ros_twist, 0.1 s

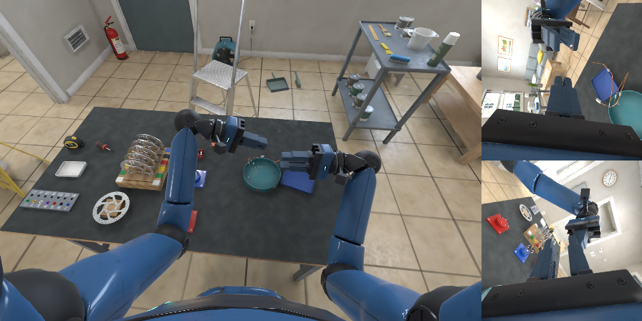R 470 -111 1146, 3 100 -4, 27 3 96, 24. L 527 -47 1155, 0 -94 -34, -14 34 -93, 2. Base. Camera 104 3 1642, 59 2 -81, 4 -100 0

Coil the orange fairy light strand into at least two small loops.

right_twist: {linear: {x: 0.022, y: -0.059, z: -0.003}, angular: {x: -0.06, y: 0.65, z: -0.09}}
right_gripper: {position: 0.024}
left_twist: {linear: {x: -0.007, y: 0.003, z: 0.007}, angular: {x: 0.00, y: 0.00, z: 0.00}}
left_gripper: {position: 0.000}
cmd_vel: {linear: {x: 0.000, y: 0.000}, angular: {z: 0.00}}
